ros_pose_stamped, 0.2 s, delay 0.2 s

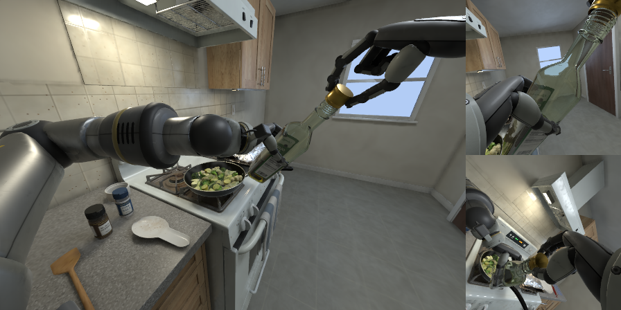R 535 13 441, 36 53 -77, 30 71 64, 24, tips 13 21 104, 20 58 105, 5 58 105, -9 36 47, -18 35 42. L 598 96 309, 46 -59 -66, -86 -10 -50, 62, tips 12 -1 106, 18 -82 106, 4 -70 107, -10 -74 102, -24 -74 92. Head 28 22. Camera 224 44 441, 82 43 -37, 47 -88 0
right_pose: {position: {x: 0.5355, y: 0.0132, z: 0.4408}, orientation: {x: 0.208, y: 0.916, z: 0.319, w: 0.124}}
right_gripper: {position: 0.0242}
right_thumb: {thumb_x: 0.0131, thumb_y: 0.0211, thumb_z: 0.1039}
right_index: {index_x: 0.0202, index_y: 0.0578, index_z: 0.1053}
right_middle: {middle_x: 0.0050, middle_y: 0.0579, middle_z: 0.1050}
right_ring: {ring_x: -0.0089, ring_y: 0.0357, ring_z: 0.0470}
right_little: {little_x: -0.0185, little_y: 0.0353, little_z: 0.0423}
left_pose: {position: {x: 0.5977, y: 0.0957, z: 0.3090}, orientation: {x: 0.621, y: -0.668, z: 0.408, w: 0.036}}
left_gripper: {position: 0.0624}
left_thumb: {thumb_x: 0.0123, thumb_y: -0.0012, thumb_z: 0.1056}
left_index: {index_x: 0.0179, index_y: -0.0823, index_z: 0.1064}
left_middle: {middle_x: 0.0037, middle_y: -0.0701, middle_z: 0.1068}
left_ring: {ring_x: -0.0104, ring_y: -0.0737, ring_z: 0.1022}
left_little: {little_x: -0.0236, little_y: -0.0739, little_z: 0.0921}
head: {pan: 0.488, tilt: 0.383}

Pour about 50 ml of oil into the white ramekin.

right_pose: {position: {x: 0.5320, y: 0.0091, z: 0.4478}, orientation: {x: 0.209, y: 0.916, z: 0.319, w: 0.123}}
right_gripper: {position: 0.0093}
right_thumb: {thumb_x: 0.0170, thumb_y: 0.0550, thumb_z: 0.0889}
right_index: {index_x: 0.0176, index_y: 0.0405, index_z: 0.0992}
right_middle: {middle_x: 0.0050, middle_y: 0.0408, middle_z: 0.0980}
right_ring: {ring_x: -0.0091, ring_y: 0.0359, ring_z: 0.0469}
right_little: {little_x: -0.0181, little_y: 0.0353, little_z: 0.0422}
left_pose: {position: {x: 0.5974, y: 0.0962, z: 0.3102}, orientation: {x: 0.619, y: -0.670, z: 0.408, w: 0.032}}
left_gripper: {position: 0.0475}
left_thumb: {thumb_x: 0.0098, thumb_y: -0.0351, thumb_z: 0.1030}
left_index: {index_x: 0.0185, index_y: -0.0676, index_z: 0.1087}
left_middle: {middle_x: 0.0038, middle_y: -0.0582, middle_z: 0.1046}
left_ring: {ring_x: -0.0104, ring_y: -0.0734, ring_z: 0.1022}
left_little: {little_x: -0.0229, little_y: -0.0728, little_z: 0.0922}
